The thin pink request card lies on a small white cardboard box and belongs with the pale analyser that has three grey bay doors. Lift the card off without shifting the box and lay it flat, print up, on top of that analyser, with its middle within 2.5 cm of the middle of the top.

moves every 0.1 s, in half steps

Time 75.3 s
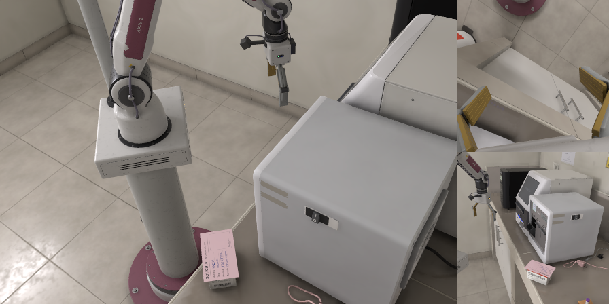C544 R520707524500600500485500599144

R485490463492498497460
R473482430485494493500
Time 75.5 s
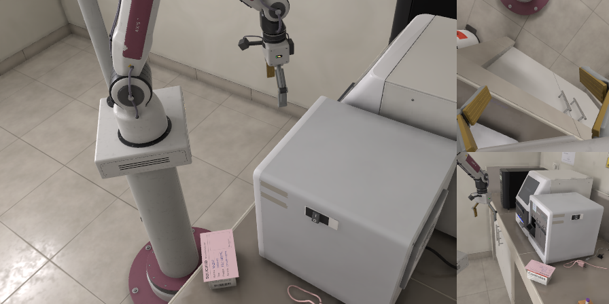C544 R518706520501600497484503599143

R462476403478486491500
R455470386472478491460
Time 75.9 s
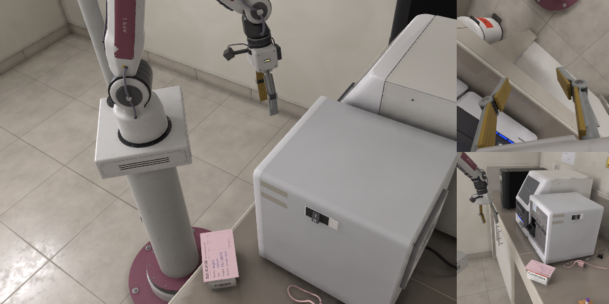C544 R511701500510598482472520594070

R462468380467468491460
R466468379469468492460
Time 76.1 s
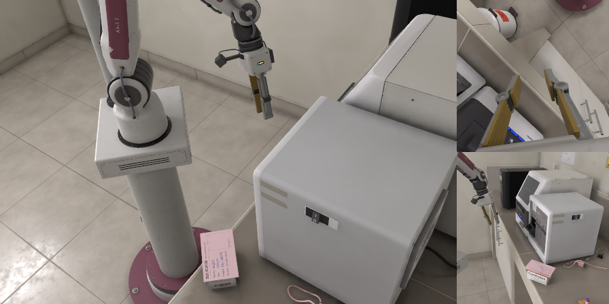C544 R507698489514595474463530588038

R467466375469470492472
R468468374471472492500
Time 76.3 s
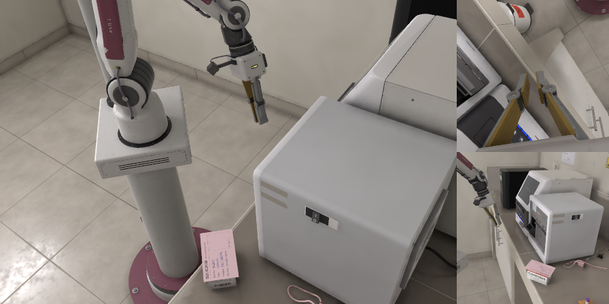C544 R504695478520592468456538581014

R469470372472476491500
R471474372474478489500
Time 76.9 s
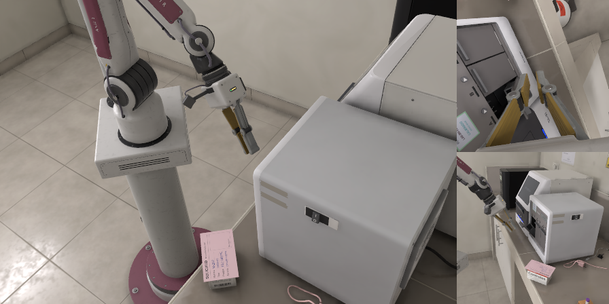C544 R497690444537582456449558563014

R474492393484490486500
R476496399486490485500
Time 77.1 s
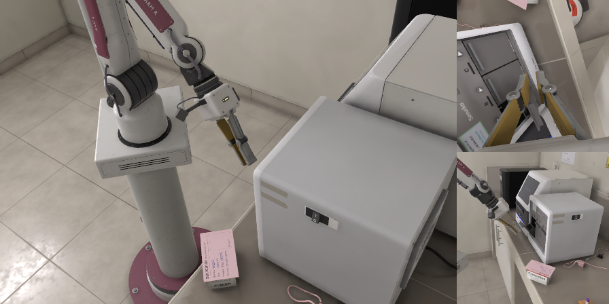C544 R495690434542578453449563559014

R473500403487488483500
R470500400485486482500
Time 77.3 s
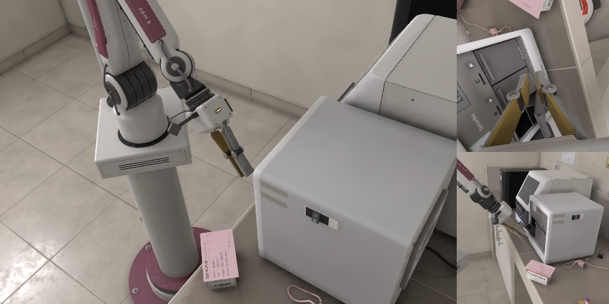C544 R492691426548574453450567555014

R466502398483486482500
R462504403481484481500
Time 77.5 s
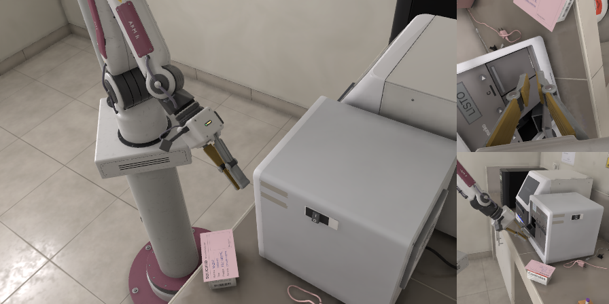C544 R489691417555569452452573549014

R458510410482482479500
R452516421480480477500
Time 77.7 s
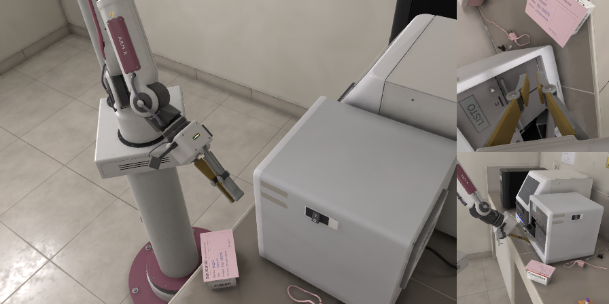C544 R486692409562562452454578542014

R447522432479480474500
R440524446480480472500
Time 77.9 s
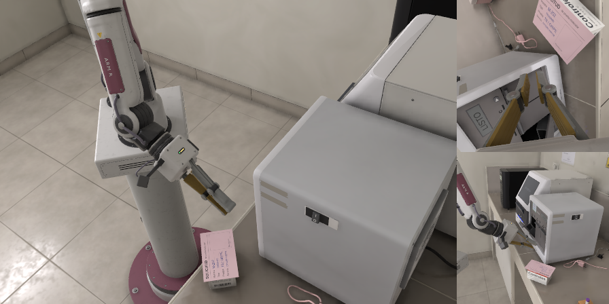C544 R481694403570554453458584534014

R431526460479480468500
R422526474480480466500
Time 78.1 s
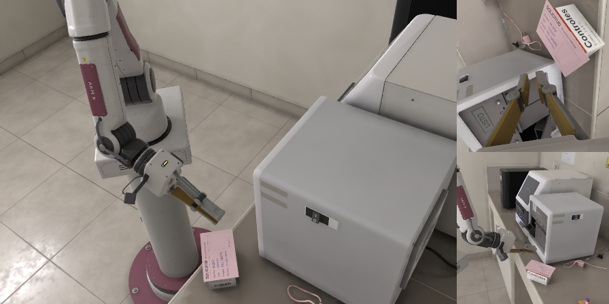C544 R474697400578544455464590526014

R414528486478482463500
R413526496480484466500
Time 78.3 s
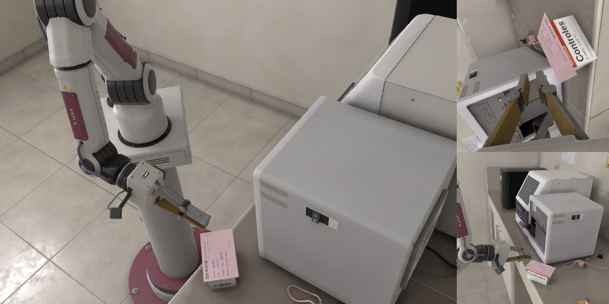C544 R466699399584532457473595518014

R419526503482488471500
R431522505484492478500
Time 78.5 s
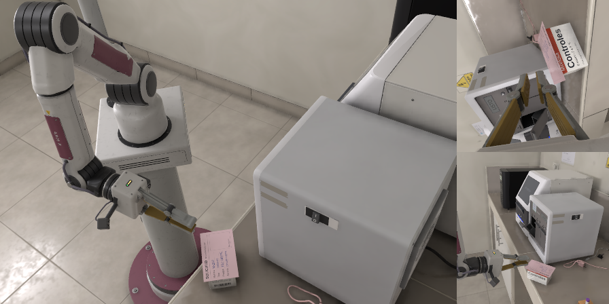C544 R459701399588522459481598512014

R448520506486496485500
R465514503490498491500
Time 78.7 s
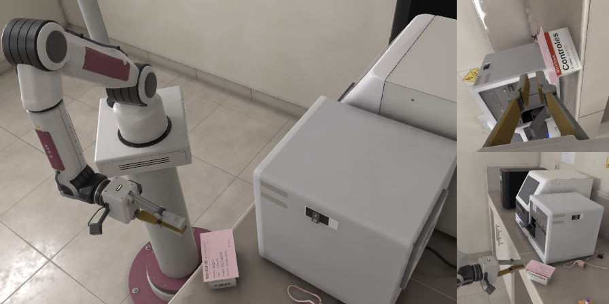C544 R454703399590516459486599507014

R483508501
hold
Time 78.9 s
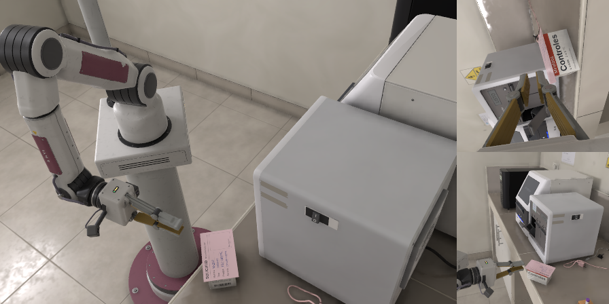C544 R452704399590514459487599506014

R500502500
hold
hold
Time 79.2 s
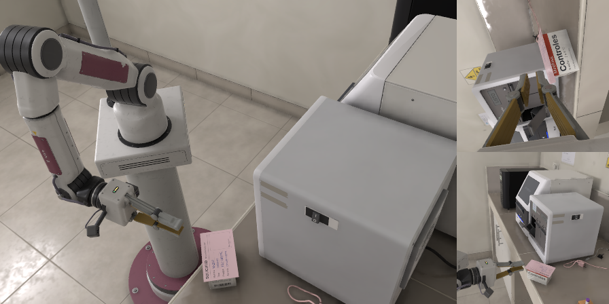C544 R453704399590514459487599506014

R499514508498496493500
R501532517496492488500
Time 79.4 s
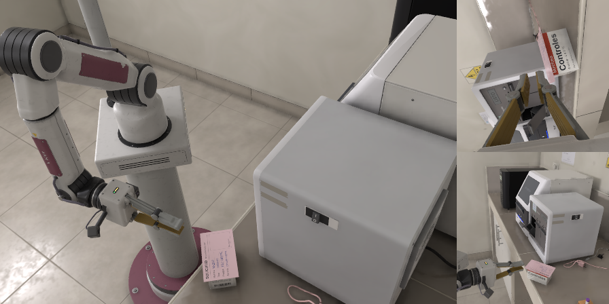C544 R452705400591512460489599505014

R504554525492488480500
R514564528490484478500
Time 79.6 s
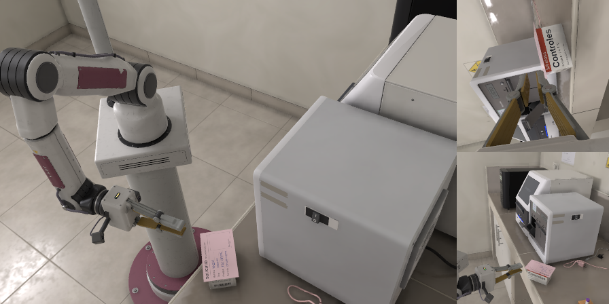C544 R453710403593506463495600502014

R528554516494488481500
R542532501
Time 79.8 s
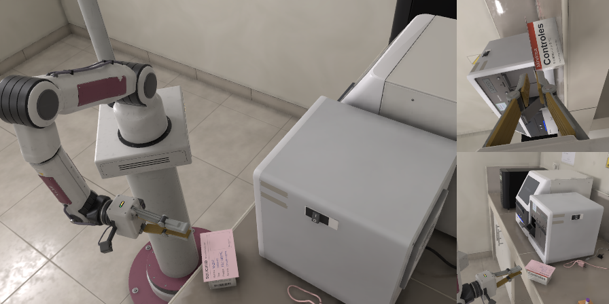C544 R456715404594499467501600500014

R545512492499498497500
R538504487
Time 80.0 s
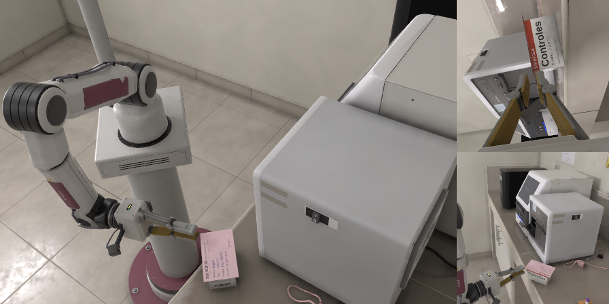C544 R460716403595499468501600500014

R526500492
R516500495
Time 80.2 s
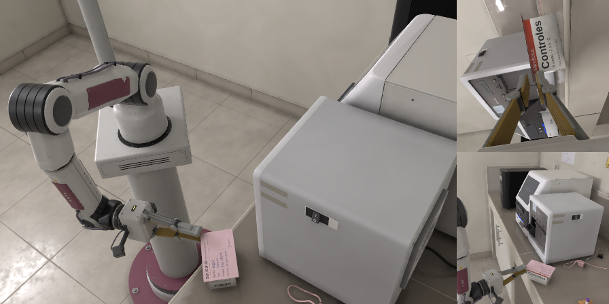C544 R462716402595499468501600500014

hold
R503500499
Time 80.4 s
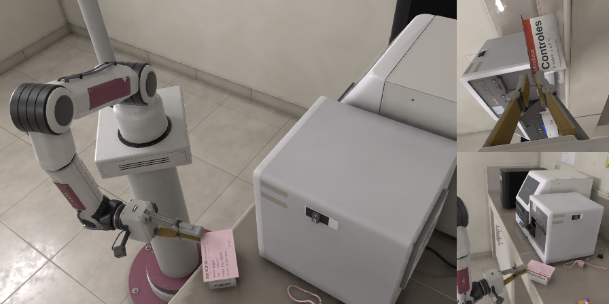C544 R463716402595499467501600500014

hold
R501500498500500500486
hold
R500500500
hold
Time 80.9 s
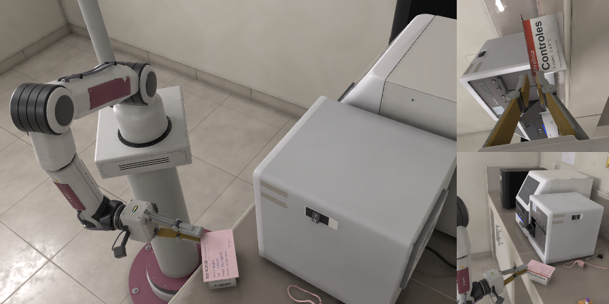C544 R463716402595499468501600500014

hold
hold
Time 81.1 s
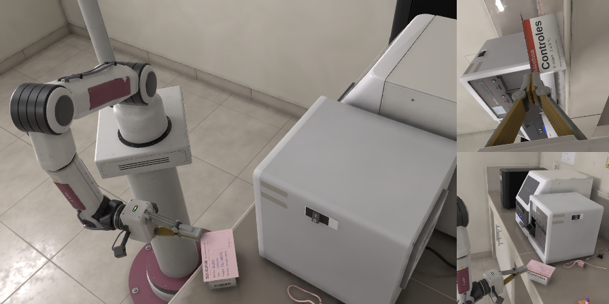C544 R463716402595499467501600500000

hold
hold
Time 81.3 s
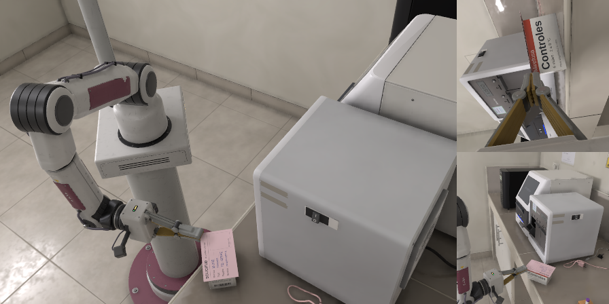C544 R463716402595499467501600500000

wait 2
R498488499
R496474499501500498500
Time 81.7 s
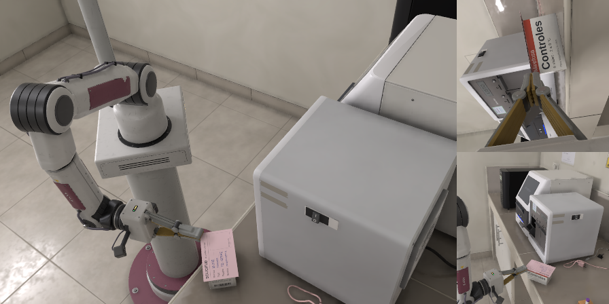C544 R463716402595499468501600500000

R491450495499500497500
R490430492497500495500
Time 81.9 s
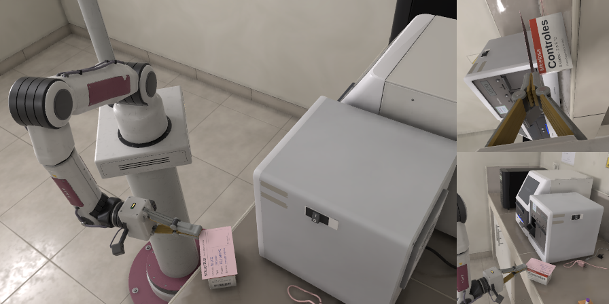C544 R462712402595498467502600500000

R487404489496500492500
R489388488495500490500
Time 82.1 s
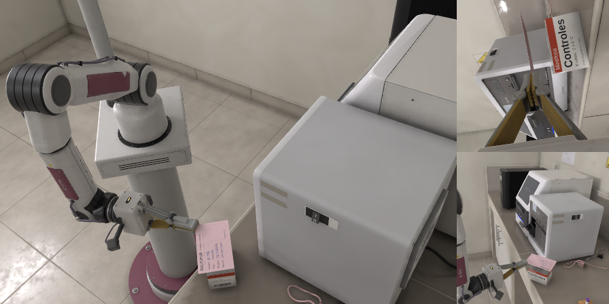C544 R461704401594496467503600499000

R491378489493500489500
R497374491492500491500
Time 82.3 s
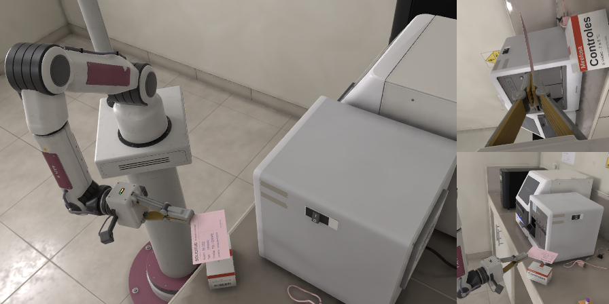C544 R460693400594493468506600497000

R503374492490498492500
R510376495489498494500
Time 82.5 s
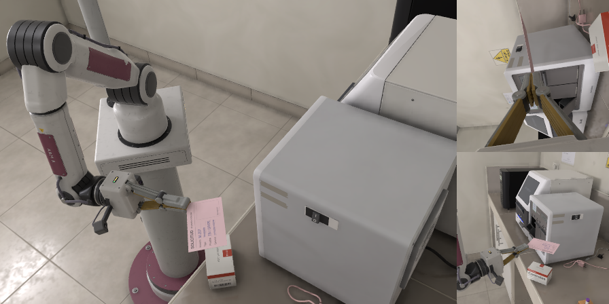C544 R460682399594491468508600494000

R519378500489496496500
R528380503487494500500
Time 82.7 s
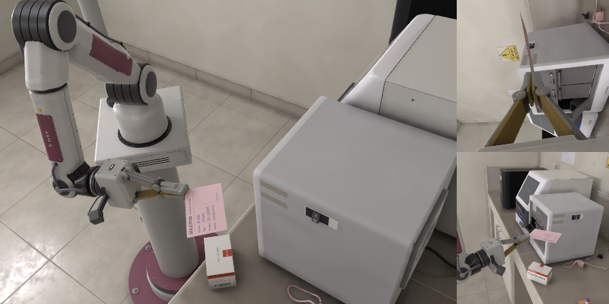C544 R462670399594489469509599491000

R544386508487492506500
R558394509491492510500
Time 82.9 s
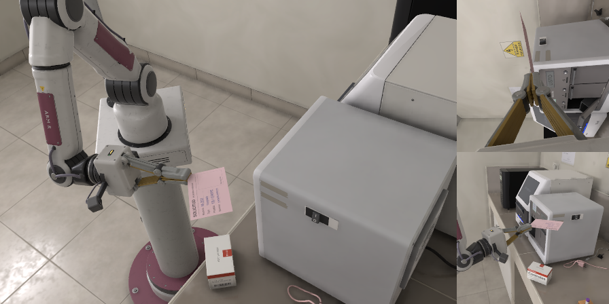C544 R465660399595489472508599487000

R578410511493490515500
R593424512497490516500
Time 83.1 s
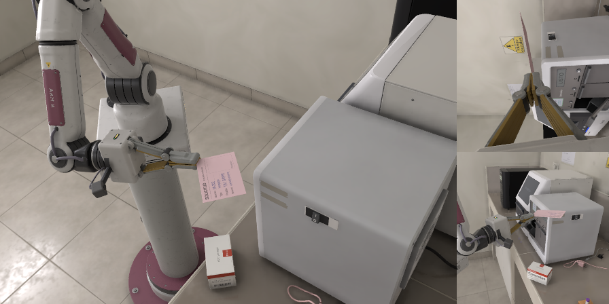C544 R471651400597492475504599485000

R605444514500488519500
R613458514504490518500
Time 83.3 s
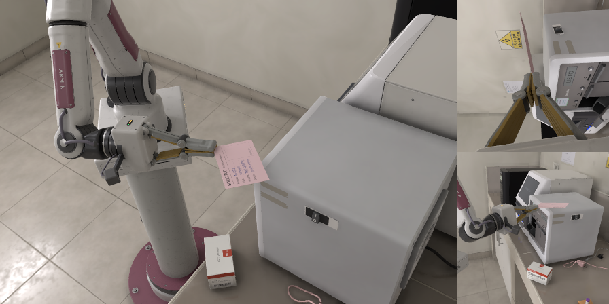C544 R481645401598498479499599485000

R618474514506490519500
R621484517511492518500
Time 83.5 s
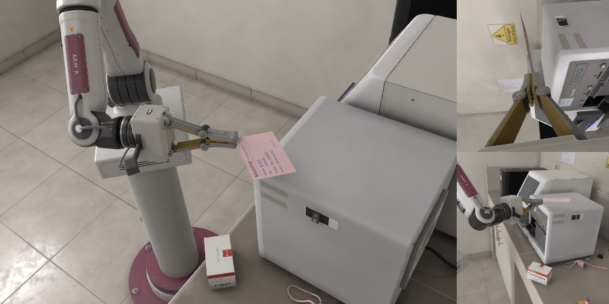C544 R492642403598504483494599487000

R621492517513494519500
R622498519513494517500
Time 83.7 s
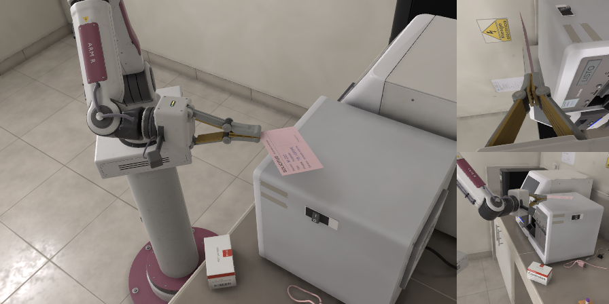C544 R503641404598510485488599490000

R622504519514496515500
R620508521515498513500
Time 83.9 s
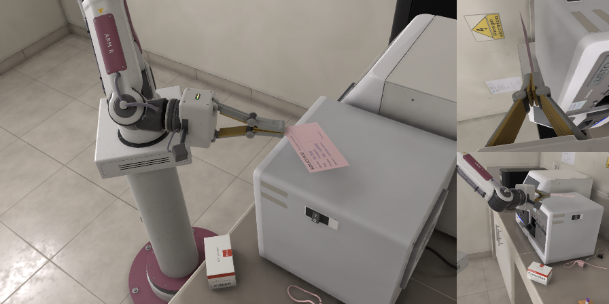C544 R514641406598516488483598494000

R608512519513500511500
R590518515510500509500
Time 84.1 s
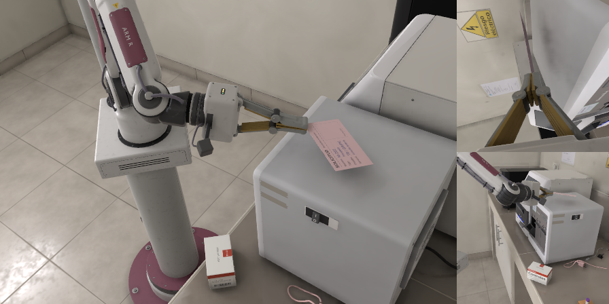C544 R524641408597520489480598498000

R566522509508500507500
R546524507
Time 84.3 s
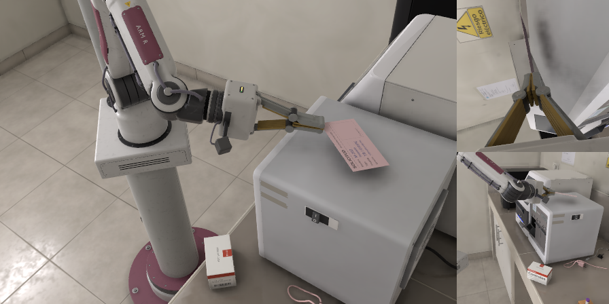C544 R531643409597523489477597501000

R527522502503500503500
R512520502
